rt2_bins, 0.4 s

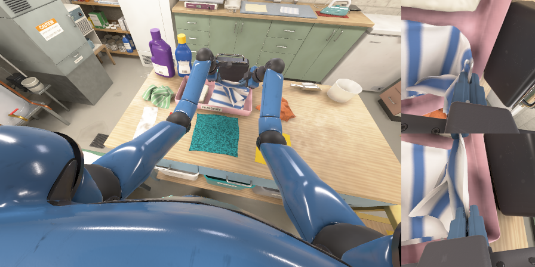R 785 -78 136, 47 44 -77, 85 0 52, 7. L 796 58 133, 50 -29 -81, 85 1 52, 4. Base. Camera 98 15 638, 52 11 -85, 21 -98 0

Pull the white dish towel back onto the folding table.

0 128 128 133 128 128 128 238 128 128 133 128 128 128 255 128 128 128
